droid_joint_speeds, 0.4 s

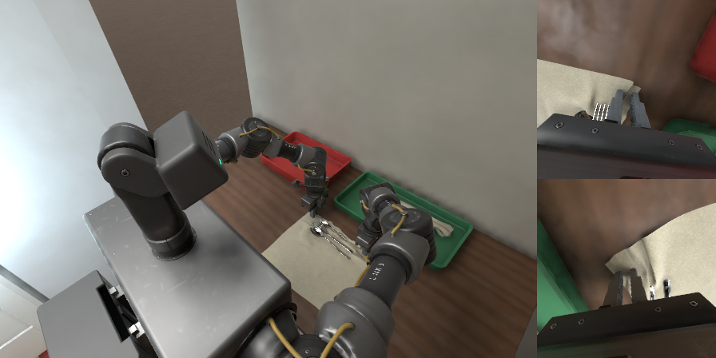R joints 79 -2 -118 50 -62 8 57, 596 -76 833, 1 0 -100, -100 -1 -1, 14. L joints 81 11 -120 62 -58 6 55, 598 174 833, 1 0 -100, 100 0 1, 14. Torso joints 824. Base. Camera 10 -310 1755, 44 58 -68, 73 -67 -9

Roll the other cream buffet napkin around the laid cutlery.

[0.00, 0.01, 0.01, 0.02, -0.01, 0.00, 0.01, 0.95, 0.00, 0.00, 0.01, 0.01, -0.02, 0.01, 0.01, 0.95, 0.000, 0.000, 0.000, 0.000]
